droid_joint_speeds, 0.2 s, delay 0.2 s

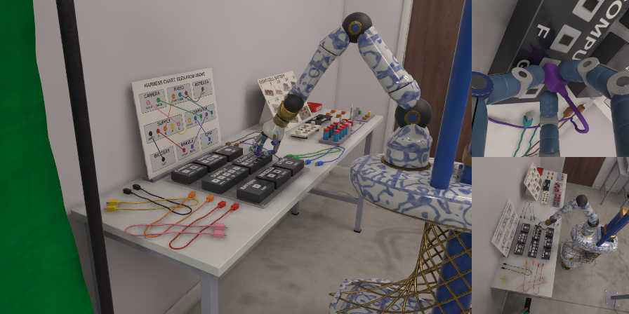R joints -7 32 2 118 71 -5 -64, 591 64 863, 53 1 -85, 85 1 53, 20, tips 0 -15 144, 18 9 146, -18 9 146. Torso joints 510. Base. Camera -103 1365 1375, 49 -80 -34, -85 -53 0

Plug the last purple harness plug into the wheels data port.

[-1.42, 0.05, -1.70, -0.05, 0.51, 0.79, -0.10, 0.78, 0.000, 0.000, 0.000, 0.000, 0.000, 0.000, 0.000, 0.000, 0.000, 0.004, 0.000, 0.000, 0.00]
